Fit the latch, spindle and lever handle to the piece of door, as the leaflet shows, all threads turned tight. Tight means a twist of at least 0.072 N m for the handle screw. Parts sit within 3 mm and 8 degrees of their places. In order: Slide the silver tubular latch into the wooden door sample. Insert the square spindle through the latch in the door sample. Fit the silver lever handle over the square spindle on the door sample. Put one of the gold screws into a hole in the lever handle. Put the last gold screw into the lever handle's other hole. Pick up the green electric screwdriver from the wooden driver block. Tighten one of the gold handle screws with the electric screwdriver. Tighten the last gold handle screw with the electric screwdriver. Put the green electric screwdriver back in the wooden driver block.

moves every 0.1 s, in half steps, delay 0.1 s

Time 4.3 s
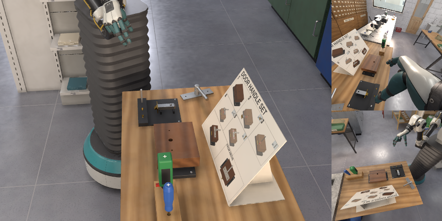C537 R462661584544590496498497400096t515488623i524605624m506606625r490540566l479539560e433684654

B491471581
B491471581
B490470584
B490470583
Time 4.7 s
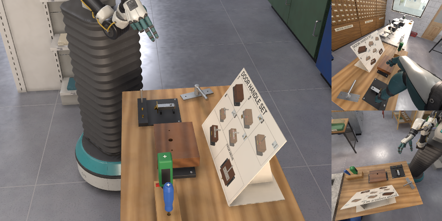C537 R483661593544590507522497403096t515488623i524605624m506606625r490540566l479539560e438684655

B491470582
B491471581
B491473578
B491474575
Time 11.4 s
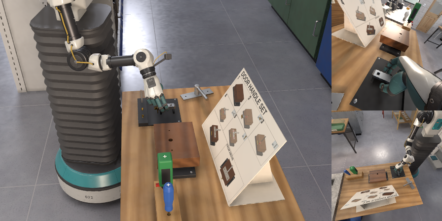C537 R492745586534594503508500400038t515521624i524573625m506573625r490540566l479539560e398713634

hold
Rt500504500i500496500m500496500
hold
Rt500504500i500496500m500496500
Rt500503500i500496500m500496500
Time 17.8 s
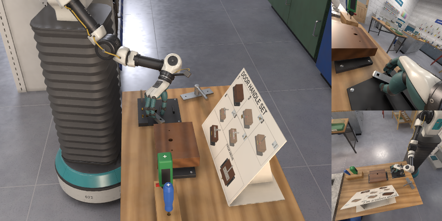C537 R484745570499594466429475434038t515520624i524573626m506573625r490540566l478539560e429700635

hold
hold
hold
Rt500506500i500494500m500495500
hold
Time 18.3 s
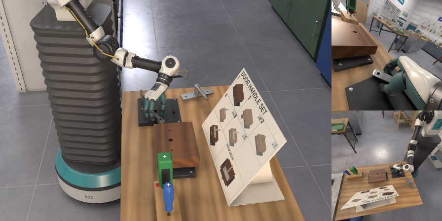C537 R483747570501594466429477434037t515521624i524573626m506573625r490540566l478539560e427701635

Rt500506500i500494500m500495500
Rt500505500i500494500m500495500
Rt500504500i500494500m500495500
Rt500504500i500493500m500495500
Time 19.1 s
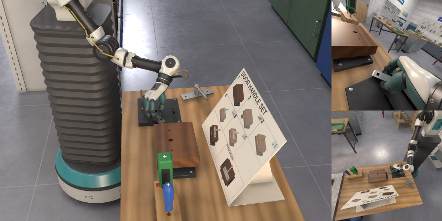C537 R483747569501594466429477434020t515527625i524562626m506562626r490540566l478539560e428701635

Rt501515496i499492498m500497498r500500497l501500497
Rt502518495i499491497m499494497
Rt502516495r500500497l501500497
Rt502516496i498490497r500500497l501500497
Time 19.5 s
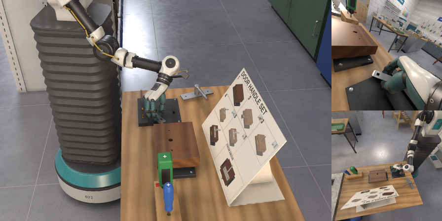C537 R483747569501594466429477434017t515529624i524561626m506562625r490540564l479539557e428701635

hold
Rr500500497l500500498
Rr500500497l500500498
R496486503
R496468503r500501497l500501498
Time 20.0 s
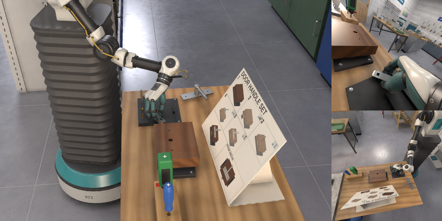C537 R483747570501594466429477434017t515529625i524561626m506562625r490540559l479539554e427701635

R492452493500496500500
R479444480501488498500
R463458459505480496500
R447480442507472492500t503516495r500501499l500501499
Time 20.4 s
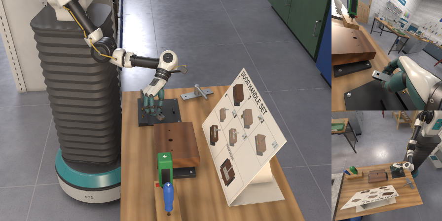C537 R481738566504594467433478429017t514529625i524561626m506562625r490541557l479540552e420704630

R442494432507466492500
R443498430507464492500
R450498429507464490500r499502499
R456500426507464490500
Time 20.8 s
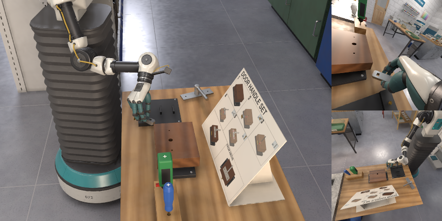C537 R469738552517595475452486414017t515529624i524561626m506562625r490542556l478541551e396705614

R467500423507464492500
R477500421507464492500
R485498419507464490500
R491498416507464490500
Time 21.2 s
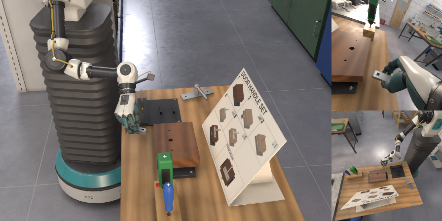C537 R464738537527595485473493404017t515529624i524561626m506562625r490543556l478541551e382696600

R501498419507466490500
R513500423505468491500
R524498443504476493500
R536496472502488496500
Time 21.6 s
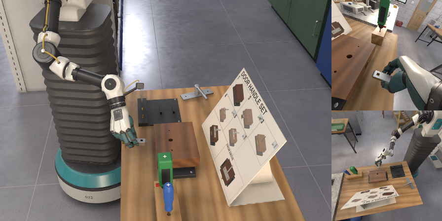C537 R464739520535594499498499400017t515529624i524561626m506562625r490543556l478541551e379684589

R532496495
R516498504
hold
R498496504498500499500i498489496m500494498
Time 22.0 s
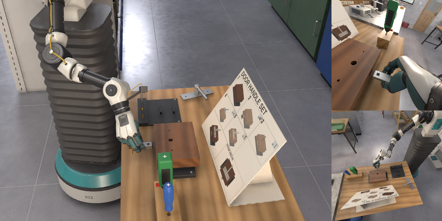C537 R470739516536593502504500400017t515529624i524561626m506562625r490543556l478541551e387686590

R499496502
hold
R504496502
R513498500501498498500
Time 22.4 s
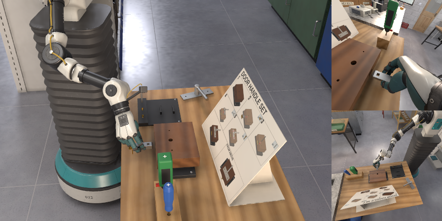C537 R470739516537593501504500400017t515529624i524560626m506562625r490543556l478541551e387686590

R521498500502498496500
R526498503
R527496505
R524494506
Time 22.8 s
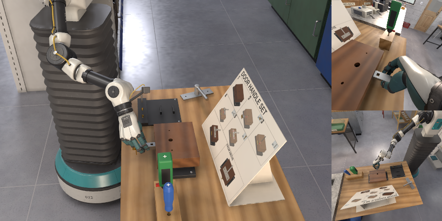C537 R474740516538592503505501400017t515529624i524560626m506562625r490543556l478541551e392687592

R518496505
hold
hold
hold
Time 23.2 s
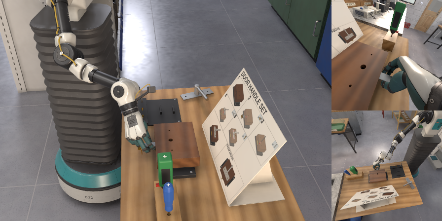C537 R478740516538592503505501400017t515529624i524560626m506562625r490543556l478541551e397688594

hold
Rt503512497i498492497m500495498
Rt501504499i499497499m500498499
Rt500499500i500501500m500501500
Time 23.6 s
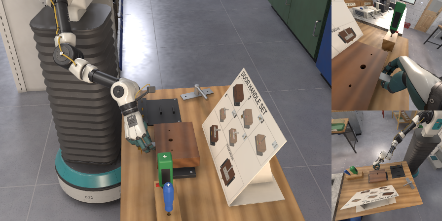C537 R478740516538592502505501400017t515529625i524561626m506562625r490543556l478541551e397688594

Rt500497500i500503500m500503500
Rt500495500i500505500m500505500
Rt500495500i500509499m500506500r500498504l500500503
Rt500498500i500506500r500499503l500499503
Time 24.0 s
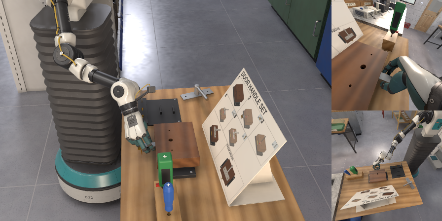C537 R478740516538592502505501400028t515524625i524566626m506567625r490542557l478541552e397688594

Rt500501500i500503500m500502500r500498507l501498506
R499494502r500500504l500499503
R500478504r500500504l500500503
R494462503500502500500r500500502l500500502
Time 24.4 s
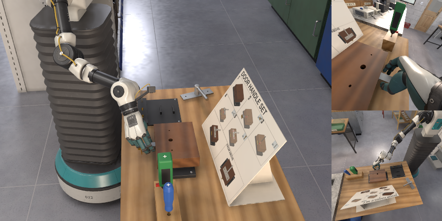C537 R478739516538592502505501400030t515524625i524570626m506569625r490541562l478540556e397688594

R465460501499510497500r500500502
R438472501498520495500r500500502
R431496501498522495500i500499500l501500501
R444516502500518496500r500499501
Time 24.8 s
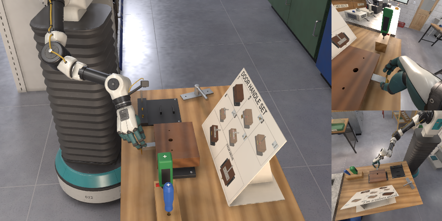C537 R468734516541591497493499400029t515525625i524569626m506569625r490541565l478540558e382683588

R476528503r500499501
R510528503l500499501
R531518506500500500500
R539506508
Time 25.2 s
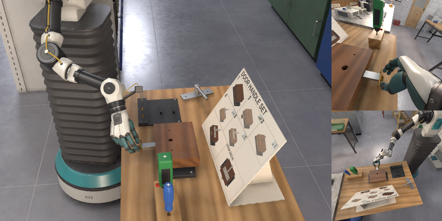C537 R468739516542591496489500401029t514525625i524569626m506569625r490540566l478539560e384687591

R539498508
R537496507t501500500
R534496505
R529496505
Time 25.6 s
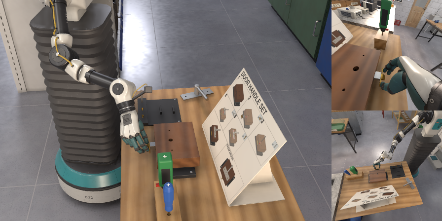C537 R476740517542591496489500401029t515525625i524569626m506569625r490540566l478539560e394690595

R522496505
R514496503
R507496504
hold
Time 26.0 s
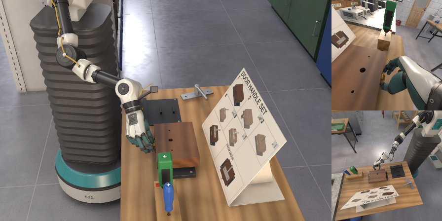C537 R479740517541591496489500401029t514525624i524569626m506569625r490540566l478539560e399691596

hold
R488490500i500500499
R478482502
R477472513
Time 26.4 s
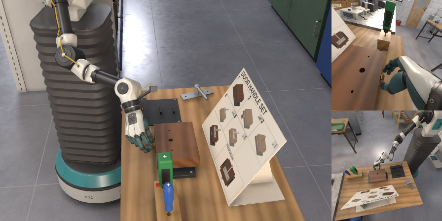C537 R477738517542591495489500401029t515525625i524568625m506569625r490540566l478539560e395690595

R485468531
R489482553
R491500566
R494508561500500500500
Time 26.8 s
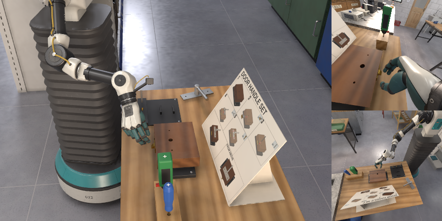C537 R475735525542591495489500401029t515525625i524569625m506569625r490540566l478539560e388689593

R496506541
R498502520
hold
hold
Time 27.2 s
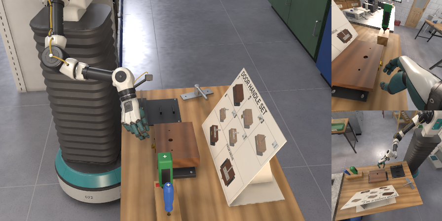C537 R474737532542591495489500401029t515525625i524569625m506569625r490540566l478539560e383692595

hold
Ri500500501
Rt500496501i500506502m500496498
Rt499485502i497517503m499483486
Rt500472500i495528500m499476469
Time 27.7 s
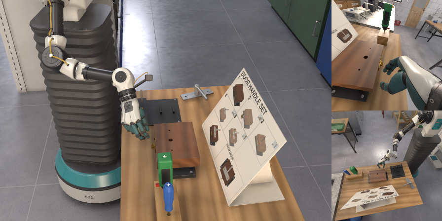C537 R474737532542591495489500401031t515523625i524572627m506566624r490540566l478539560e383692595

Rt500469498i495529497m500479460
Rt501477497i494520496m501493468
Rm501499480
Rt500496499
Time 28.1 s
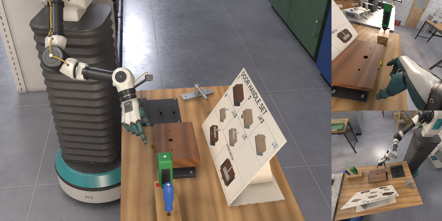C537 R474737532542591495489500401069t515490624i517605624m506544581r490540566l478539560e383692595

Rm500500496
R499496506t500505501i500495501
R497492521500498500500t500512501i500488501m500500499
R496486541t500512501i500488501
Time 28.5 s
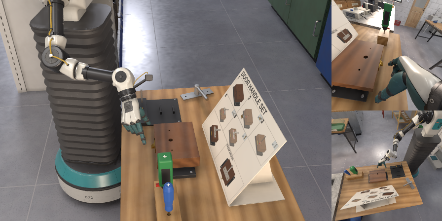C537 R474736532542591495489500401066t515491624i516600626m506544575r490540566l478539560e382692595

R493480567499496502500t500512500i500492499
R490476586500492504500t500511500i500491499
R489474599500490504500t500512500i500489500
R489474603500492504500t500512500i500488500
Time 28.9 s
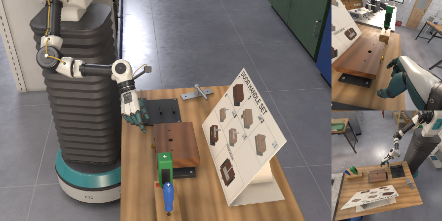C537 R472733547540591496493499400043t515507625i516587625m506544574r490540566l478539560e375693597

R490476606503492504500t500511500i500488500
R491474604503490504500t500509500i500488500
R491474604502490505500t500509500i500489500
R491474604500492504500t500509500i500495500
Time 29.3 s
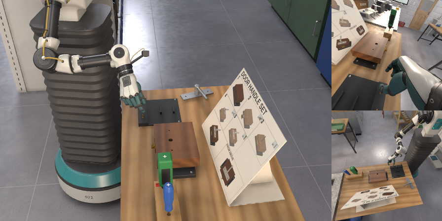C537 R470727569538592499499499400023t515520625i516572626m506544574r490540566l478539560e372700606

R492474603500492504500t500500499
R493476601500490504500t500504499i500493499m500500499r500500499l501501499
R492490594501492503500t500501500i500498500m500499500r501500500l501500500
R493508580501494503500t500506499i500495499m500500499r500500499l500500499
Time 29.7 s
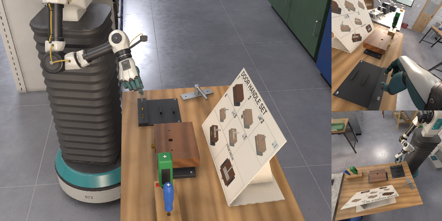C537 R467723590535593501506499400014t515525624i516565625m506544574r490540566l479539559e376712629

R497524548501496503500t500502500i499502500m500500501r500500501l500500501
R499530518
R501520503t500499501
hold
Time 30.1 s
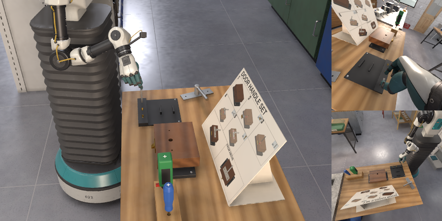C537 R466727599534594502508499400011t515528624i515565625m506543574r490540566l479539560e376715639

hold
hold
hold
R501498503
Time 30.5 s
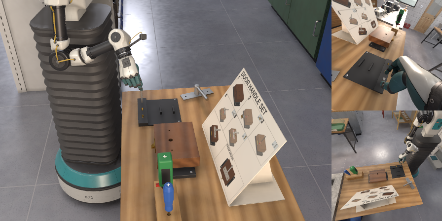C537 R466728599534594502508500400013t515527625i515566625m506543575r490540567l479539560e376715639

hold
R502500501
hold
hold
